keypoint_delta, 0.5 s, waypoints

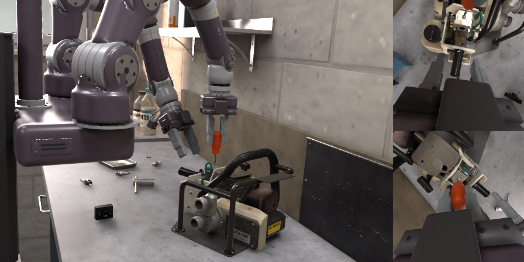R 70 266 1212, 1 100 0, -99 1 -15, 25. L -5 321 1277, 43 82 -38, -66 0 -75, 50. Base. Camera 1394, 1 20 98, 100 -5 0

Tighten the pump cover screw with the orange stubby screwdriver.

R500500500462500512538499488 L500500500 B500500500
